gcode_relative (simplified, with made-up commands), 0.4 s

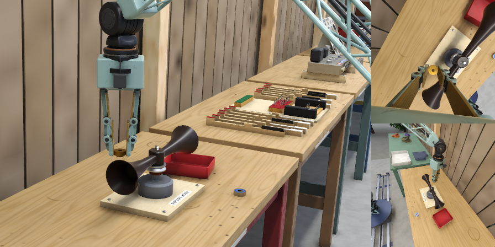R 897 -312 1024, -1 0 -100, -89 -45 1, 32. Camera 145 1085 1514, 36 -90 -26, -92 -39 5

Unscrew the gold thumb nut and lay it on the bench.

G91 G1 X34.2 Y38.9 Z-42.7 A0.4 B-0.2 C-4.1 S20.2
